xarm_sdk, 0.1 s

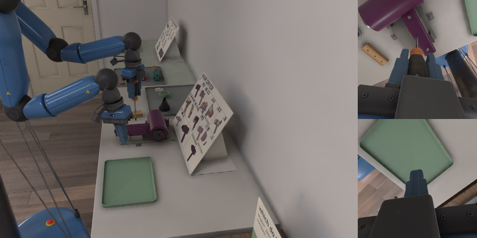R 341 -391 186, 14 -11 -98, 58 -80 17, 0. L 500 -161 228, -1 1 -100, -90 -44 0, 30. Base. Camera -22 -1294 802, 48 73 -49, 84 -55 1
right.set_servo_cartesian([341.2, -390.9, 186.1, 170.3, -2.9, 36.5])
right.set_gripper_position(0)
left.set_servo_cartesian([499.6, -160.7, 228.3, 179.9, 0.7, -64.0])
left.set_gripper_position(273)
base.move(0.0, 0.0, 0.0)

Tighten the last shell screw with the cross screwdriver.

right.set_servo_cartesian([341.2, -390.9, 186.0, 170.3, -2.9, 36.5])
left.set_servo_cartesian([491.4, -155.9, 227.8, 180.1, 1.3, -37.3])
left.set_gripper_position(0)
base.move(0.0, 0.2, 0.0)
